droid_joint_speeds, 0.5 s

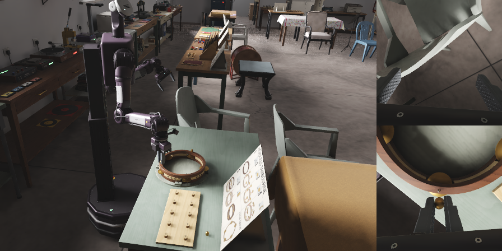R joints -6 9 55 101 32 -108 64, 228 -583 102, 0 0 -100, 49 -87 0, 13. L joints -21 -6 16 137 -2 -87 -79, 399 319 195, 46 13 -88, -78 -41 -47, 110. Torso joints 827. Base. Camera 62 -1893 973, 20 87 -45, 98 -21 3

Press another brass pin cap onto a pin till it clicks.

[0.03, -0.04, -0.02, -0.07, 0.01, 0.10, 0.00, 1.00, 0.00, 0.00, 0.00, 0.00, 0.00, 0.00, 0.00, 0.00, 0.000, 0.000, 0.000, 0.000]
